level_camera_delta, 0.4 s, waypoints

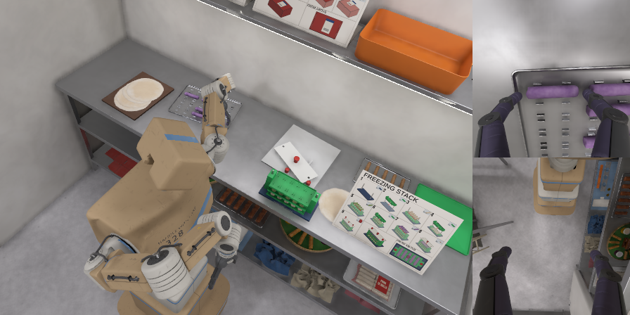R 63 1172 454, 0 100 0, 53 0 85, 126, tips 0 -74 146, 0 74 147. L 26 1383 1362, 0 100 -1, -93 1 38, 101, tips 0 60 147, 0 -57 147. Base. Camera 1414, 7 78 62, 100 -9 0

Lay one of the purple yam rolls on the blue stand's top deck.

R500500500 L500506500500500501487t500496499i500502500 B500500500
